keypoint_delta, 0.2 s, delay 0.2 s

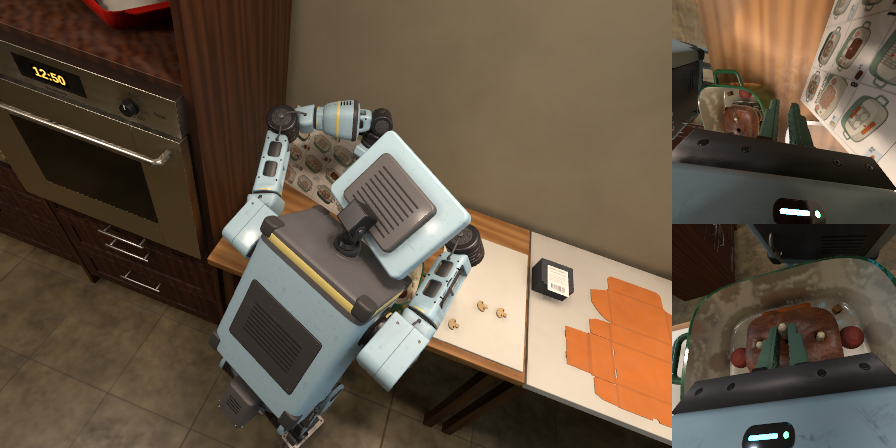R 295 1089 758, -25 65 -72, -94 1 33, 13. L 211 967 1012, -25 95 -19, 52 30 80, 15. Base. Camera 2081, 12 77 63, 99 -15 0

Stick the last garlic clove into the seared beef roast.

R499514501496500502505500499 L500501500 B500500500
